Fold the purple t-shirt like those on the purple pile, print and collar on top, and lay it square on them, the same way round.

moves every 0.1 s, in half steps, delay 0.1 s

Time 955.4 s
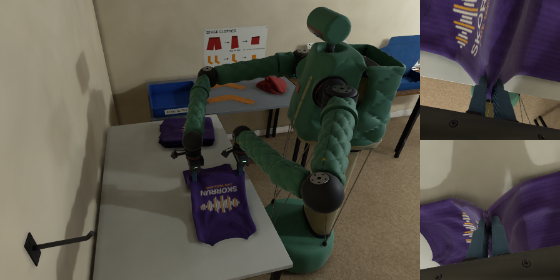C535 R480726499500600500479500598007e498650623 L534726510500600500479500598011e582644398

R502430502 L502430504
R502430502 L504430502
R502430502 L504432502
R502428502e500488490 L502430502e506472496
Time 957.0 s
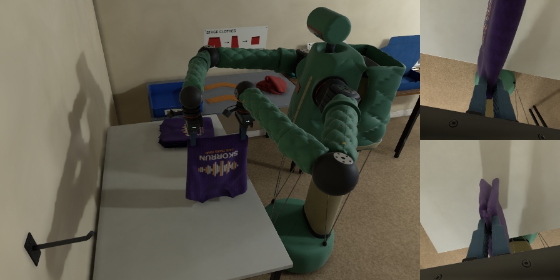C535 R480675499500600500479500598007e498622625 L534675510500600500479500598011e586625397

R502456502 L502456504
R504460502 L504460504
R504464502 L504464502
R502468502 L502468502
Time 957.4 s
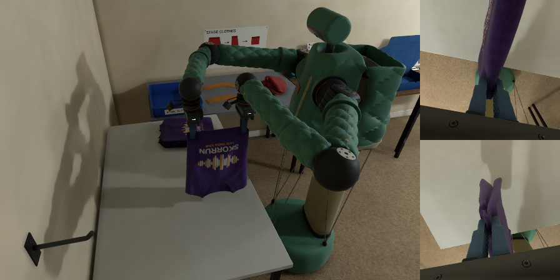C535 R480667499500600500479500598007e499618624 L534667511500600500479500598011e586621398

R502474502 L502474502
R502478502 L502478504
R502484504 L502486504
R502488504 L502490504
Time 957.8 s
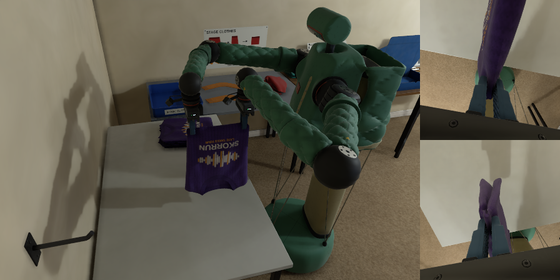C535 R480662499500600500479500598007e499615624 L534662510500600500479500598011e586620398

hold
L504494502
hold
hold
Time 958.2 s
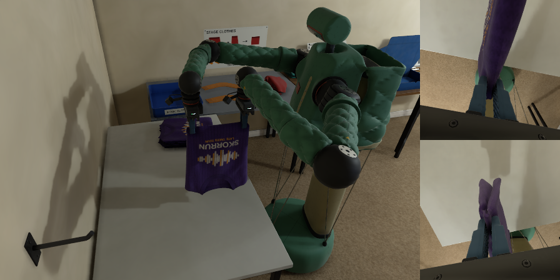C535 R480661499500600500479500598007e499615624 L534661510500600500479500598011e586619398

hold
hold
hold
hold
hold
